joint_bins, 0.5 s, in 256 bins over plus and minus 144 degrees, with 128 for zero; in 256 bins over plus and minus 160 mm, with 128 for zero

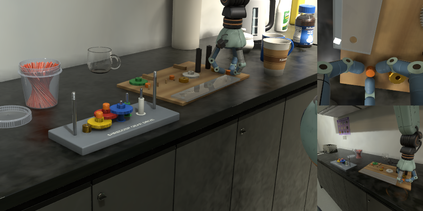R joints 16 40 103 4 30 -10, 460 -142 12, 0 0 -100, 99 -17 0, 23, tips 0 -19 132, 17 9 133, -17 9 133. Torso joints 274. Base. Camera -505 1048 447, 69 -64 -34, -67 -74 3

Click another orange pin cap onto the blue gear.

128 128 128 128 128 128 0 128 132 128 123 125 127 133 126 127 128 128 128 128
